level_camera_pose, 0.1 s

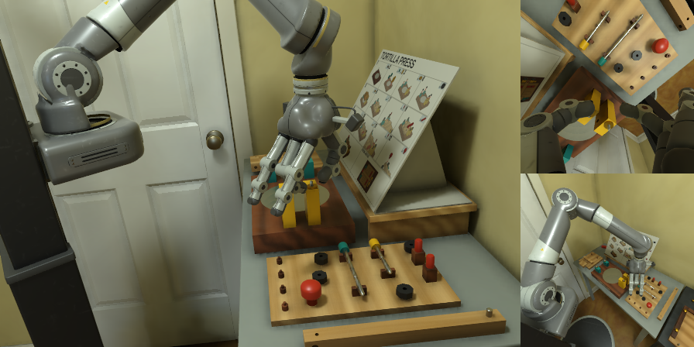R 65 308 701, -4 100 2, -75 -2 -66, 39, tips 0 -32 158, 30 119 161, 0 30 160, -30 119 161. Base. Camera 461, -4 36 93, 99 11 0
R516577425496600502425498434039t500500500i500500500m500500500r500500500 B500500500

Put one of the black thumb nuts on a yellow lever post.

R526582418489599507413494451039t500499500i500504496m500501500r500505496
